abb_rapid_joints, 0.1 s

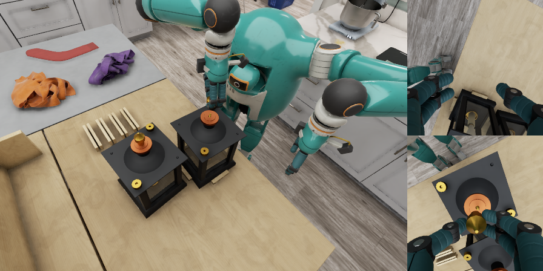R joints 119 38 -67 83 -67 105 -152, 418 0 337, -1 0 -100, 67 74 0, 18, tips 0 -18 145, 12 17 146, -12 17 146. L joints 108 81 -76 106 -68 97 49, 422 277 267, 0 0 -100, 100 0 0, 59, tips 0 38 145, 12 -38 147, -12 -37 147. Torso joints 478. Base. Camera 827 197 770, -53 -27 -80, -53 85 7
T_ROB_R: MoveAbsJ [119.2,37.8,-66.9,83.0,-67.0,104.8,-151.9], vmax, fine, tool0;
T_ROB_R: g_MoveTo 18.3;
T_ROB_R: Set_thumb [0.0,-18.4,144.9];
T_ROB_R: Set_index [11.5,17.3,146.2];
T_ROB_R: Set_middle [-11.5,16.5,146.1];
T_ROB_L: MoveAbsJ [107.7,81.2,-76.5,106.1,-68.5,96.7,49.5], vmax, fine, tool0;
T_ROB_L: g_MoveTo 59.1;
T_ROB_L: Set_thumb [0.0,38.4,145.1];
T_ROB_L: Set_index [11.5,-38.1,146.6];
T_ROB_L: Set_middle [-11.5,-37.5,146.7];
Set_torso [478.5];
Set_base [0.0,0.0,0.0];

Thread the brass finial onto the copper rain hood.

T_ROB_R: MoveAbsJ [118.6,37.2,-66.5,82.8,-68.1,104.6,-156.8], vmax, fine, tool0;
T_ROB_R: g_MoveTo 3.6;
T_ROB_R: Set_thumb [0.0,1.3,136.0];
T_ROB_R: Set_index [11.5,1.5,140.4];
T_ROB_R: Set_middle [-11.5,0.8,140.2];
T_ROB_L: MoveAbsJ [107.7,81.2,-76.5,106.0,-68.5,96.6,49.4], vmax, fine, tool0;
T_ROB_L: g_MoveTo 59.5;
T_ROB_L: Set_thumb [0.0,39.1,144.9];
T_ROB_L: Set_index [11.5,-38.7,146.4];
T_ROB_L: Set_middle [-11.5,-37.9,146.7];
